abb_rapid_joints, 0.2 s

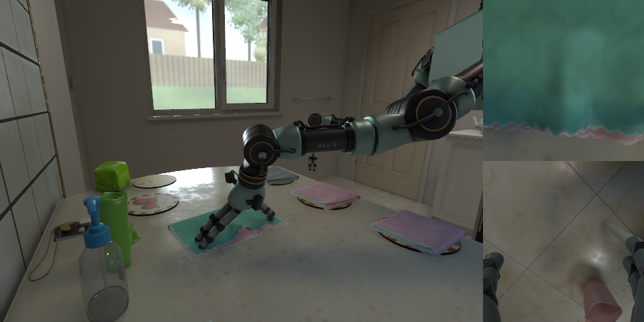R joints 20 23 79 22 -100 -95, 516 -400 736, 0 0 -100, 0 100 0, 126, tips 0 -75 146, 12 74 147, -12 74 147. L joints 48 22 36 29 -75 32, 669 425 762, 26 -16 -95, -61 -79 -3, 126, tips 0 101 126, 12 -99 131, -12 -101 129. Torso joints 661. Camera 500 945 1074, 28 -93 -24, -96 -29 -1
T_ROB_R: MoveAbsJ [20.3,23.1,78.8,21.9,-99.8,-94.5], vmax, fine, tool0;
T_ROB_R: g_MoveTo 126.1;
T_ROB_R: Set_thumb [0.0,-74.9,145.6];
T_ROB_R: Set_index [11.5,73.6,146.7];
T_ROB_R: Set_middle [-11.5,73.6,146.7];
T_ROB_L: MoveAbsJ [48.4,22.3,35.5,28.8,-75.0,31.8], vmax, fine, tool0;
T_ROB_L: g_MoveTo 126.1;
T_ROB_L: Set_thumb [0.0,101.0,126.5];
T_ROB_L: Set_index [11.5,-99.1,130.7];
T_ROB_L: Set_middle [-11.5,-101.1,129.5];
Set_torso [661.1];

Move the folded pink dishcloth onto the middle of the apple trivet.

T_ROB_R: MoveAbsJ [20.3,23.3,79.2,22.1,-100.3,-94.4], vmax, fine, tool0;
T_ROB_L: MoveAbsJ [47.1,22.8,40.4,28.9,-78.1,33.7], vmax, fine, tool0;
T_ROB_L: Set_thumb [0.0,98.1,128.2];
T_ROB_L: Set_index [11.5,-99.2,130.6];
T_ROB_L: Set_middle [-11.5,-98.6,130.7];
Set_torso [642.5];
